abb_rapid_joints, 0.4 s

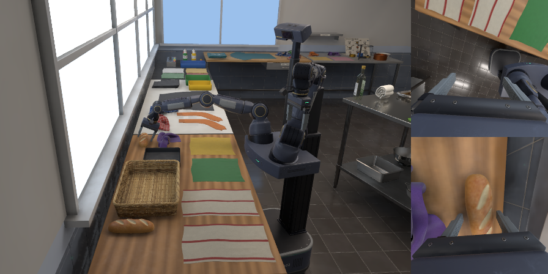R joints 16 73 5 21 -25 59 -90, 759 -404 34, 38 -9 -92, 90 -19 39, 77. L joints 54 -20 12 83 -11 102 -45, 209 441 394, 0 0 -100, 0 -100 0, 110. Torso joints 490. Base. Camera 1025 1644 905, -29 -87 -39, -95 31 2
T_ROB_R: MoveAbsJ [15.8,72.8,4.7,20.6,-24.6,59.0,-89.9], vmax, fine, tool0;
T_ROB_R: g_MoveTo 77.0;
T_ROB_L: MoveAbsJ [53.8,-19.7,12.2,83.2,-11.0,102.2,-45.4], vmax, fine, tool0;
T_ROB_L: g_MoveTo 110.0;
Set_torso [489.7];
Set_base [0.0,0.0,0.0];

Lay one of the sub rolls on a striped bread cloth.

T_ROB_R: MoveAbsJ [15.9,73.9,4.5,19.6,-24.7,58.6,-90.0], vmax, fine, tool0;
T_ROB_L: MoveAbsJ [53.8,-19.6,12.3,83.2,-11.0,102.2,-45.3], vmax, fine, tool0;
Set_base [0.2,0.2,0.0];
